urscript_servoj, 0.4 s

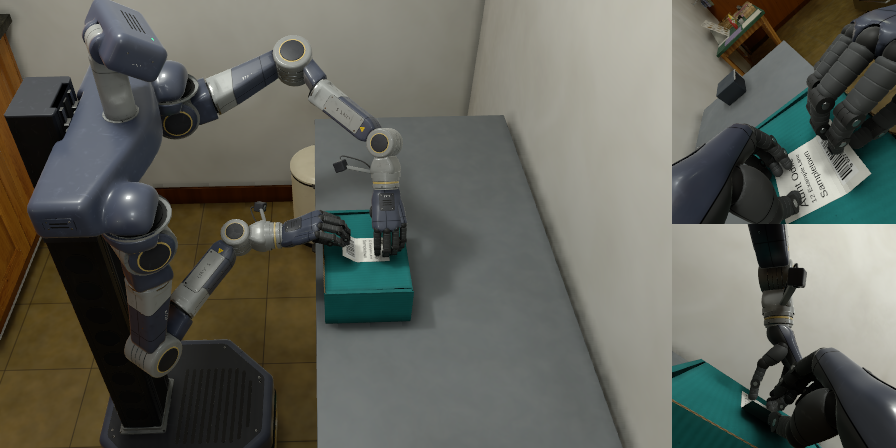R joints -34 -4 -19 111 -82 -53 71, 455 -1 939, 83 0 -56, 56 0 83, 16, tips 15 31 124, 21 63 126, 4 62 125, -13 63 122, -28 65 109. L joints 17 101 -114 64 -35 52 117, 544 -6 918, 0 0 -100, -2 100 0, 25, tips 16 -27 124, 21 -68 125, 5 -67 124, -12 -69 121, -27 -72 109. Torso joints 532. Base. Camera 415 -1113 2044, 2 72 -69, 100 -3 0
servoj([-0.5954, -0.0763, -0.3274, 1.9433, -1.4235, -0.9293, 1.2309]) # right
rq_move(211) # right
set_thumb([0.015, 0.031, 0.124]) # right
set_index([0.021, 0.063, 0.126]) # right
set_middle([0.004, 0.062, 0.125]) # right
set_ring([-0.013, 0.063, 0.122]) # right
set_little([-0.028, 0.065, 0.109]) # right
servoj([0.2925, 1.7554, -1.9909, 1.1139, -0.6123, 0.9062, 2.0438]) # left
rq_move(188) # left
set_thumb([0.016, -0.027, 0.124]) # left
set_index([0.021, -0.068, 0.125]) # left
set_middle([0.005, -0.067, 0.124]) # left
set_ring([-0.012, -0.069, 0.121]) # left
set_little([-0.027, -0.072, 0.109]) # left
set_torso([0.532])
set_base([0.000, 0.000, 0.0000])

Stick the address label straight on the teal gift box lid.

servoj([-0.5978, -0.0604, -0.3358, 1.9776, -1.3407, -0.9665, 1.1400]) # right
rq_move(202) # right
set_thumb([0.015, 0.029, 0.124]) # right
set_index([0.021, 0.064, 0.126]) # right
set_middle([0.004, 0.064, 0.125]) # right
set_ring([-0.013, 0.064, 0.122]) # right
set_little([-0.028, 0.066, 0.109]) # right
servoj([0.2894, 1.7424, -1.9978, 1.1067, -0.6179, 0.9023, 2.0372]) # left
rq_move(187) # left
set_thumb([0.015, -0.028, 0.124]) # left
set_index([0.021, -0.067, 0.125]) # left
set_middle([0.004, -0.068, 0.125]) # left
set_ring([-0.012, -0.070, 0.121]) # left
set_base([0.000, 0.000, 0.0002])
